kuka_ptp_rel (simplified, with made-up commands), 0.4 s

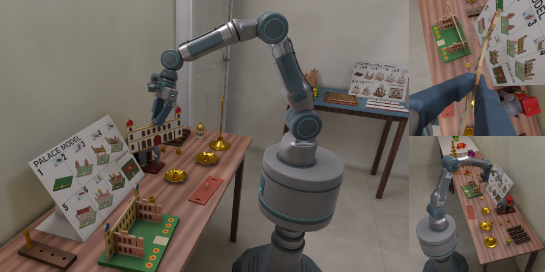R joints -13 20 95 21 51 131, 600 205 308, 19 33 -93, 78 -62 -6, 5. Torso joints 151. Base. Camera 222 1246 778, 16 -89 -43, -98 -19 3

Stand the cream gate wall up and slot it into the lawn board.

PTP_REL {A1 -8.18, A2 4.74, A3 -3.84, A4 1.71, A5 0.67, A6 -4.18}
GRIP(0.1)
